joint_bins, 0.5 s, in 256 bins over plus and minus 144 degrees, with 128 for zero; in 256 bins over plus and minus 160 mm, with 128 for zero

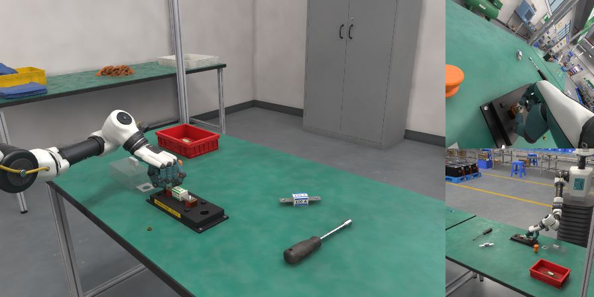R joints 42 -6 48 -51 -84 79, 597 -299 42, -4 -19 -98, 28 -95 17, 7, tips 15 31 107, 18 62 107, 6 44 66, -10 41 59, -21 40 53. Torso joints 351. Base. Camera -122 -950 513, 78 51 -35, 53 -85 -4

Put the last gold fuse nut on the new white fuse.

125 128 139 130 126 118 12 129 132 127 129 125 127 128 128 132 128 127 132 128 127 132 128 128 128 128
